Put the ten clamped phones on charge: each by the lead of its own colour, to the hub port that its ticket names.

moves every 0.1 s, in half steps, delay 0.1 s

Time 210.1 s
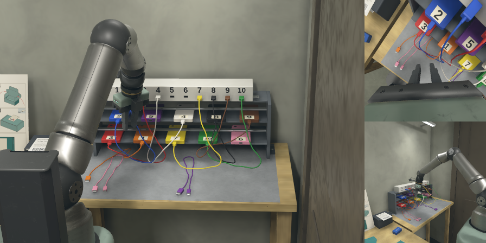C524 R455700697486598515572500570023e457601608

R468496491499400499500
R464506490500400497500
R460516488500400497500
R458522489500400497500
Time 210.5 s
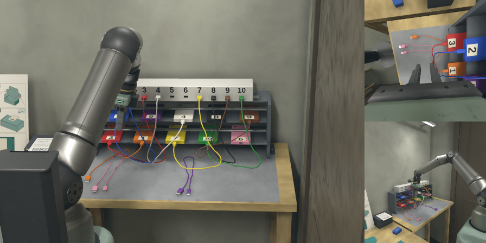C524 R447700695481598501503500600023e463606611

R458526489500400497500
R457528488502400496500
R457530488503400497500e497528524
R453540486501408499500
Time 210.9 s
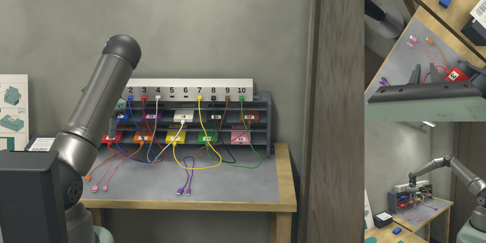C524 R437706692488599489432500573023e462613617

R450556486501418499500
R444574486503430500500
R444586486503442500500
R455584486501458499500
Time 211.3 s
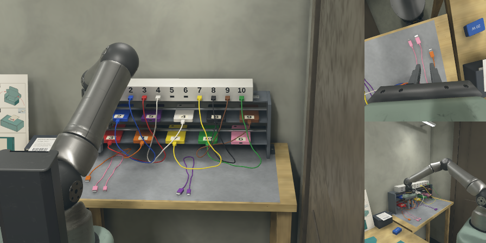C524 R426720689496599485402500522023e460620623

R467572490501472499500
R482550495501486501500
R493528498501496501500
R500510500
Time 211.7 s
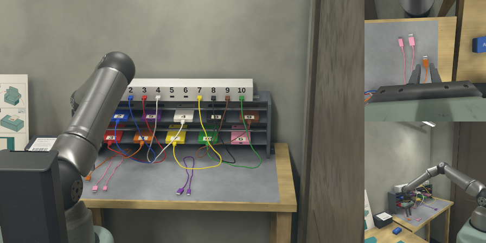C524 R420734687499599486400500504023e457627628

R500502500500500500500
hold
hold
R499514501
R499530501499502499500
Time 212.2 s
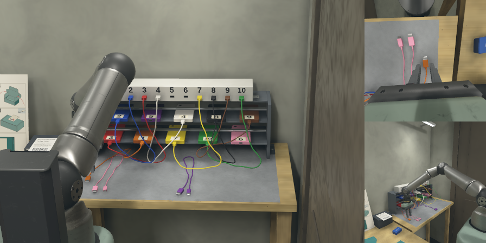C524 R420734687499599486400500503023e457628628

R499534501
R500526500
R500512500
R500504500500500500477
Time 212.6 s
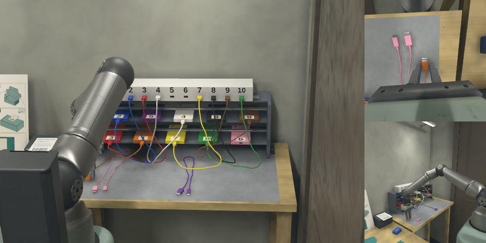C524 R419741688500599485400501504023e456632631

hold
hold
hold
hold
R500490500
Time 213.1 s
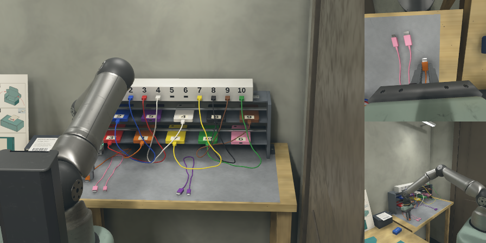C524 R419741688500599485400501504015e456632631

R500478500
R501458499500506500500
R504440499500518500500
R509422495500540500500
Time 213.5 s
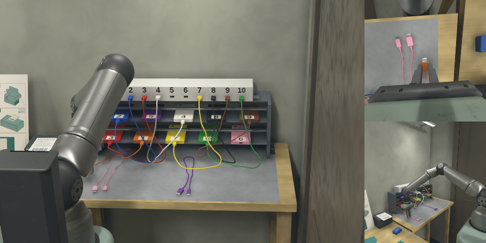C524 R420734687499599485400501508015e456629629

R513412491499564501500
R518404487499584501500
R520404490500594500500
R520414495500598500500
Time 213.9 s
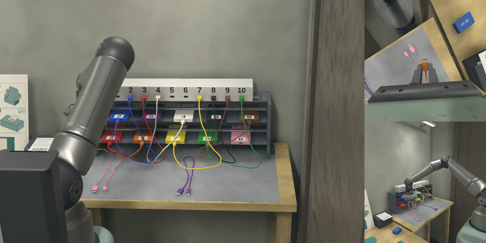C524 R423714685492599488418500558015e458615620

R521426503500598500500
R525446515500598500500e492462467
R524462527500598500500
R525470531500598500500
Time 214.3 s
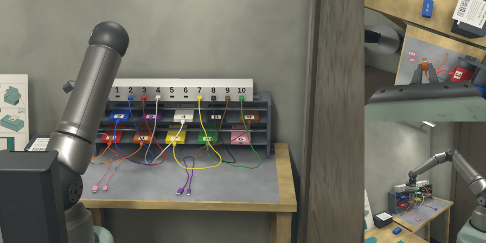C524 R428700687486599497480500598015e456602610

R524470532500598500500
R524470535500598500500
R526472541500600500500
R525472552500600500500
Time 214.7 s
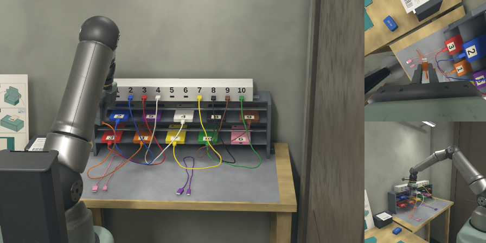C524 R434693695488599508553500585015e450598608

R528472564500598500500
R529474571499596499500
R527476572500592500500
R522482566501576499500
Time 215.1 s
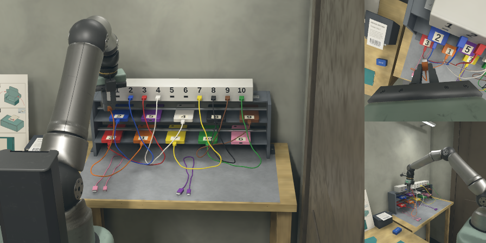C524 R440687709496599513597500526015e443601614

R517490558501556499500
R510500547500530500500
R506508537500510500500
R504508526
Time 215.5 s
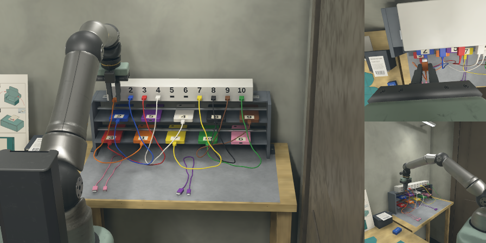C524 R443686721501599514600500491015e438611623

R501506516
R501502507
hold
hold
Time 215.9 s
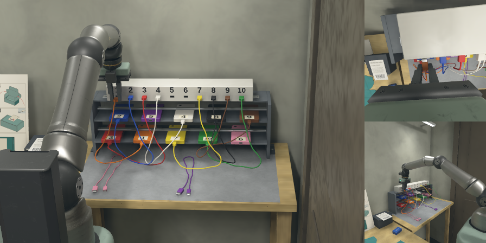C524 R443687724501599514600500491015e438616626

hold
hold
R500500503503500500500
R501500507
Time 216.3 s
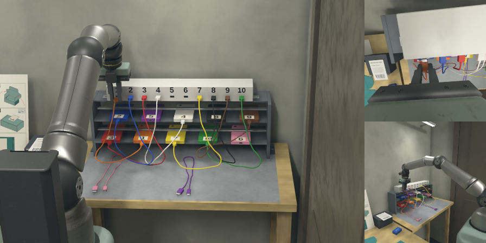C524 R443687724501599514600500491015e438616626

R501500507
R501502510
R501500513
R502500517
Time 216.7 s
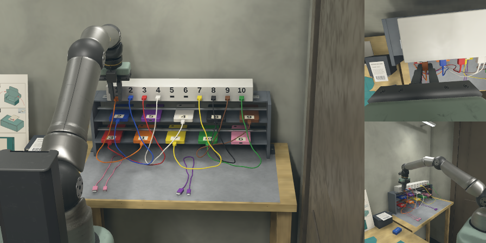C524 R444687726501599515600500491015e438617627

R502502520
R503502521
R503502521
R502502520
